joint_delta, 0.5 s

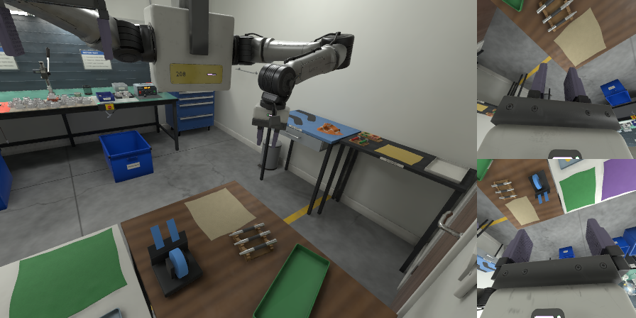R joints 122 52 -108 92 109 -98 38, 530 -341 616, 0 0 -100, 0 -100 0, 94. L joints 97 28 -105 108 92 -77 36, 476 82 391, 0 0 -100, -68 -73 0, 32. Torso joints 570. Base. Camera 938 -286 644, -75 45 -48, 47 88 8

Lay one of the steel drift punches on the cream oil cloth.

R499500501500500499500500 L390462431437388594313500 B500500500
